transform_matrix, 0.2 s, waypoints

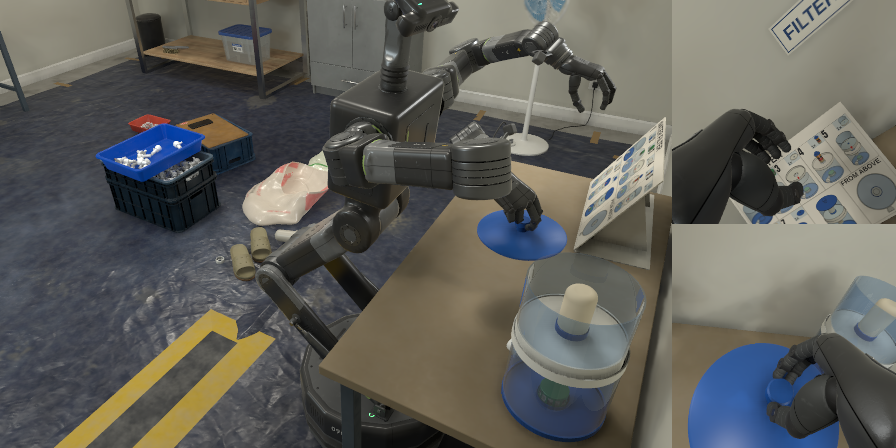R 368 -11 237, 19 27 -94, 91 -42 6, 25, tips 15 26 124, 25 66 125, 6 67 125, -10 43 56, -22 42 51. L 412 391 376, 35 -1 -94, -94 0 -35, 38, tips 15 -21 124, 21 -73 125, 4 -74 125, -12 -73 122, -28 -76 109. Base. Camera 558 -1103 940, -45 70 -56, 85 52 -3
right matrix: 0.375 0.907 0.192 0.368 0.867 -0.417 0.273 -0.011 0.328 0.064 -0.942 0.237; gripper: 0.025; thumb: 0.015 0.026 0.124; index: 0.025 0.066 0.125; middle: 0.006 0.067 0.125; ring: -0.010 0.043 0.056; little: -0.022 0.042 0.051
left matrix: -0.006 -0.938 0.346 0.412 -1.000 0.003 -0.009 0.391 0.007 -0.346 -0.938 0.376; gripper: 0.038; thumb: 0.015 -0.021 0.124; index: 0.021 -0.073 0.125; middle: 0.004 -0.074 0.125; ring: -0.012 -0.073 0.122; little: -0.028 -0.076 0.109
base: 0.000 0.000 0.000

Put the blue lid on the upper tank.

right matrix: 0.521 0.820 0.237 0.415 0.792 -0.568 0.225 -0.082 0.319 0.070 -0.945 0.365; gripper: 0.011; thumb: 0.018 0.058 0.112; index: 0.022 0.050 0.120; middle: 0.006 0.051 0.118; ring: -0.010 0.042 0.056; little: -0.021 0.041 0.052
left matrix: -0.005 -0.938 0.346 0.412 -1.000 0.003 -0.008 0.391 0.006 -0.347 -0.938 0.376; gripper: 0.037; ring: -0.012 -0.073 0.121
